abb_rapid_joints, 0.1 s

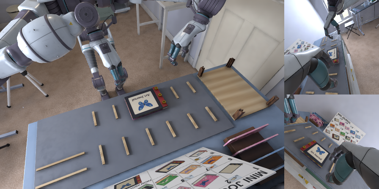R joints 117 38 -70 129 58 -100 76, 635 -25 954, -1 -1 -100, 100 10 -1, 50, tips 21 23 153, 33 93 155, 9 93 154. L joints 110 68 -59 110 109 -76 -32, 662 288 967, 0 0 -100, -31 95 0, 49, tips 21 -23 153, 33 -93 155, 9 -93 154. Torso joints 291. Base. Camera 1129 -100 1449, -56 23 -80, 41 91 -3
T_ROB_R: MoveAbsJ [117.5,37.9,-69.5,129.0,57.8,-100.4,76.1], vmax, fine, tool0;
T_ROB_R: g_MoveTo 49.8;
T_ROB_R: Set_thumb [21.2,22.8,153.2];
T_ROB_R: Set_index [33.3,93.0,154.5];
T_ROB_R: Set_middle [9.4,93.0,154.3];
T_ROB_L: MoveAbsJ [109.7,68.3,-59.0,109.6,109.2,-75.8,-31.9], vmax, fine, tool0;
T_ROB_L: g_MoveTo 49.1;
T_ROB_L: Set_thumb [21.3,-23.4,152.9];
T_ROB_L: Set_index [33.5,-92.8,154.7];
T_ROB_L: Set_middle [8.7,-93.0,154.4];
Set_torso [291.0];
Set_base [0.0,0.0,0.0];

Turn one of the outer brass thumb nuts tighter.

T_ROB_R: g_MoveTo 49.7;
T_ROB_R: Set_thumb [21.4,22.8,153.8];
T_ROB_R: Set_index [33.3,93.1,154.5];
T_ROB_R: Set_middle [9.5,92.7,154.4];
T_ROB_L: MoveAbsJ [109.8,68.3,-58.9,109.6,109.3,-75.9,-31.9], vmax, fine, tool0;
T_ROB_L: g_MoveTo 49.4;
T_ROB_L: Set_thumb [21.4,-23.1,152.9];
T_ROB_L: Set_index [33.4,-92.9,154.7];
T_ROB_L: Set_middle [8.7,-93.1,154.3];
